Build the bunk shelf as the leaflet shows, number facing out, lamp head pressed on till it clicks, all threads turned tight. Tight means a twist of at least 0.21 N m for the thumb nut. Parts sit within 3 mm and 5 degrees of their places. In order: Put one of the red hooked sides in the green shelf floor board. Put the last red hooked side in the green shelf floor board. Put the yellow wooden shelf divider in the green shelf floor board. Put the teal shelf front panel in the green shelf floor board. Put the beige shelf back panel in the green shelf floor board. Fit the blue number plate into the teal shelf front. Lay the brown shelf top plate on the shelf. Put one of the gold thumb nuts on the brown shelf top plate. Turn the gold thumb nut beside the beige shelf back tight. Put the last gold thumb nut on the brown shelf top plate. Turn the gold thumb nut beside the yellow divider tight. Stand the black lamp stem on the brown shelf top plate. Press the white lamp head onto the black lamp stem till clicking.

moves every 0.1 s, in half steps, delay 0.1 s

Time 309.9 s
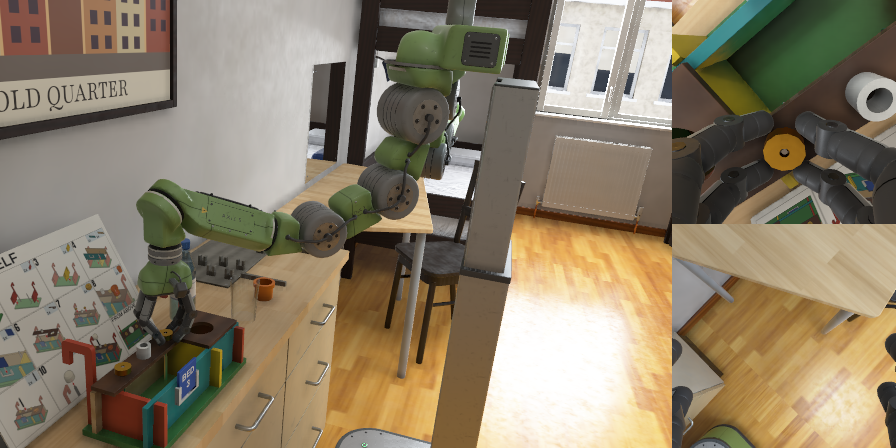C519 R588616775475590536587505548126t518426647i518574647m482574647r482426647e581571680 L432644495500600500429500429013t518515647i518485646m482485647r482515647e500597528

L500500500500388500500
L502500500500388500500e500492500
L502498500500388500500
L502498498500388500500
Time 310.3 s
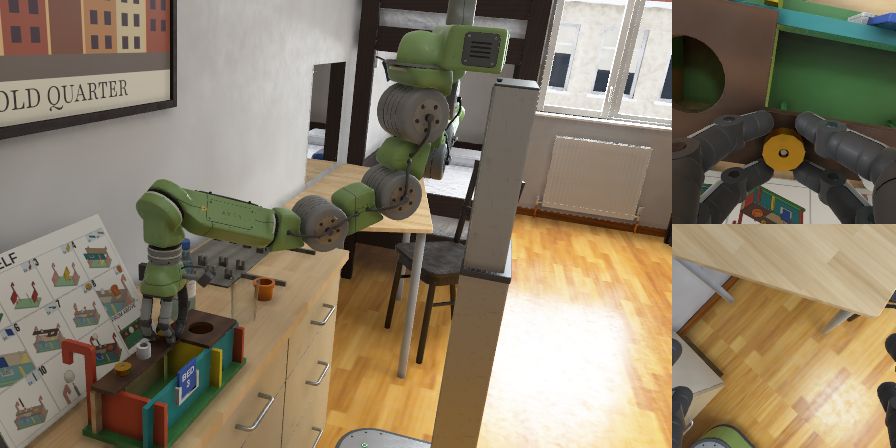C519 R588616775475590536588505548126t518426647i518574647m482574647r482426647e581571680 L432645495500600500504500400013t518515647i518485646m482485647r482515647e500594528

L502498498500388500500
L502500498500390500500
L502498500500390502500
L502498500500388500500
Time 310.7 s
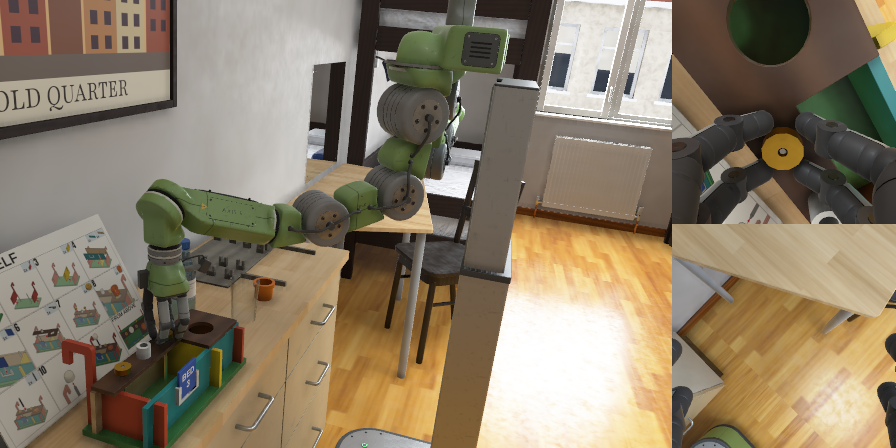C519 R588616775475590536588505548126t518426647i518574647m482574647r482426647e581571680 L432645495500600500576500435013t518515647i518485646m482485647r482515647e501591529

L502500500502388500500e502488500
L500500498500388500500
L502500498500388500500
L502498498500388500500
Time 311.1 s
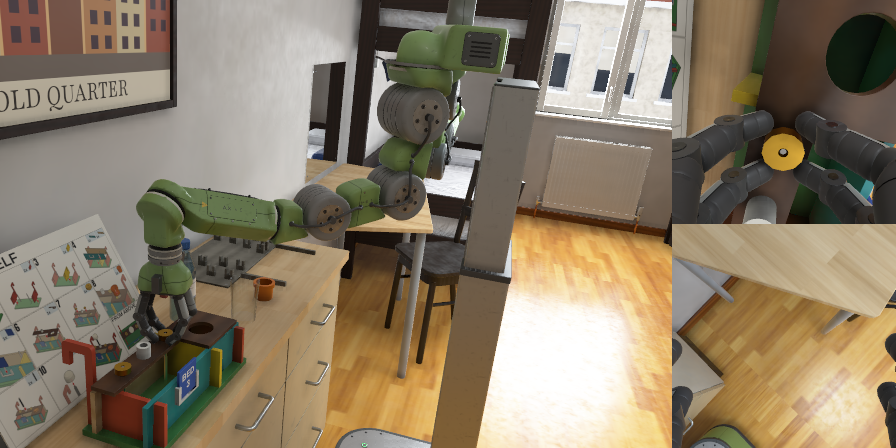C519 R588616775475590536587505548126t518426647i518574647m482574647r482426647e581571680 L432645495500600500599500512013t518515647i518485646m482485647r482515647e501587529

L502498498500402500500
L502498500500442500500
L502500500
hold
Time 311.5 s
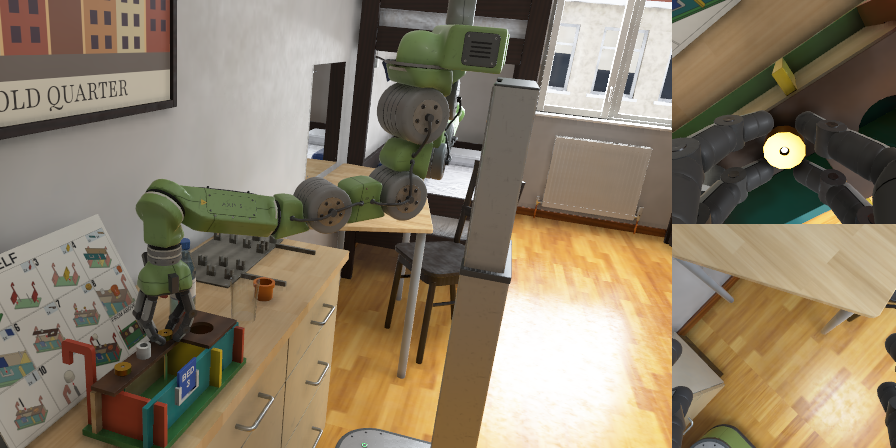C519 R588616775475590536588505548126t518426647i518574647m482574647r482426647e581571680 L432644495500600500577500563013t518515647i518485646m482485647r482515647e501585529

hold
Lt500496500i500504500m500504500r500496500
Lt500495500i500505500m500505500r500495500
Lt500495500i500505500m500505500r500495500
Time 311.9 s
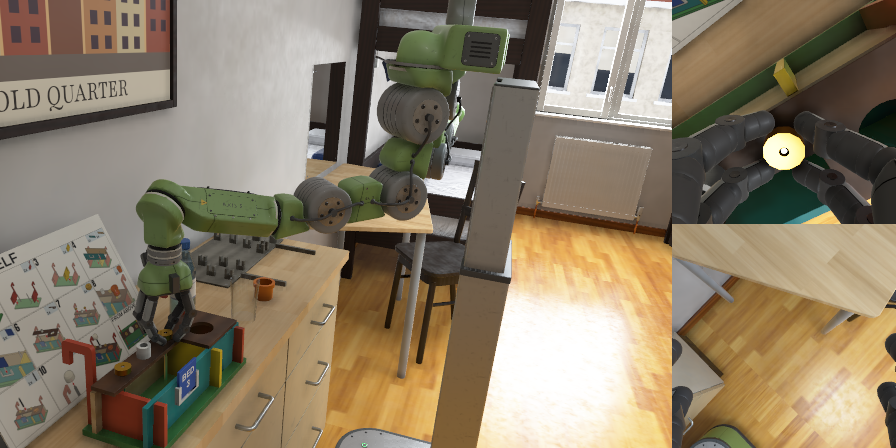C519 R588616775475590536587505548126t518426647i518574647m482574647r482426647e581571680 L432645495500600500578500563007t518511647i518488647m482488647r482512647e501585529

Lt500495500i500505500m500505500r500495500
Lt500500499i500505500m500506500r500495500
Li500501500m500501500r500495500
Lt500494498i500507497m500508497r500493497
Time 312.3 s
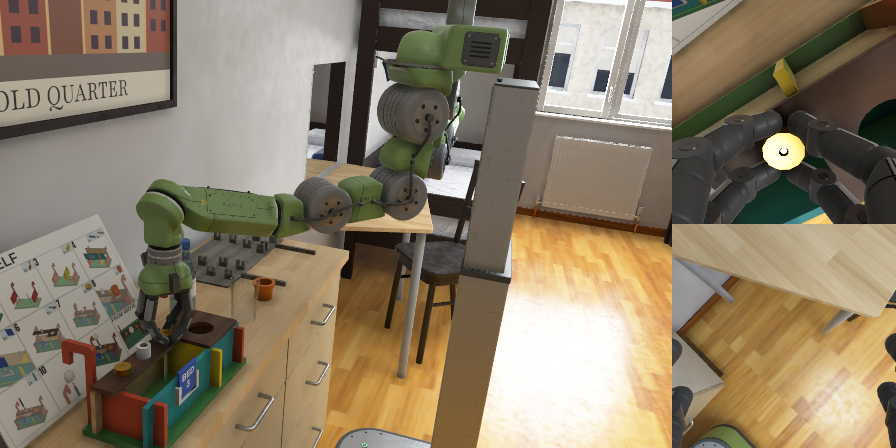C519 R588616775475590536588505548126t518426647i518574647m482574647r482426647e581571680 L432644495500600500578500563003t519510647i518491647m482491648r482508647e501585529

Lt500488496i500514493m500514493r500486493
L502500500500504500500t500487495i500516492m500516492r500485492
L502498498500518500500t500489495i500516492m500515492r500485492
L502498498500540500500
